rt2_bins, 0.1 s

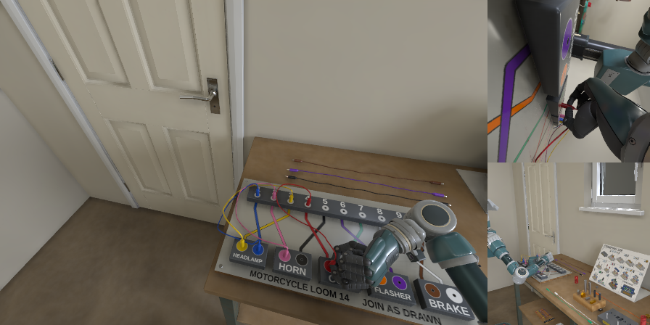R 358 -122 902, 6 89 -46, -99 10 7, 0, tips 16 38 106, 18 56 109, 7 45 63, -10 43 56, -22 42 51. Base. Camera 130 17 1391, 70 18 -69, 24 -97 0

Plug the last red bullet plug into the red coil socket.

0 128 128 127 128 128 128 255 128 128 128 128 128 128 128 128 128 128 128 128 128 128 128 128 128 128
